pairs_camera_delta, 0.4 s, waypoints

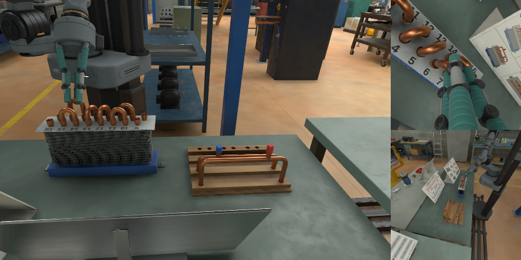R -314 -83 666, 3 99 -10, 9 -10 -99, 17. Base. Camera 483, 3 -87 -49

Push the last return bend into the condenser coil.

position x=+0 y=+9 z=+6 rotation rx=+0.0 ry=-0.1 rz=-0.1 grip=-4 | base forward=+0 left=+0 turn_left=+0.0
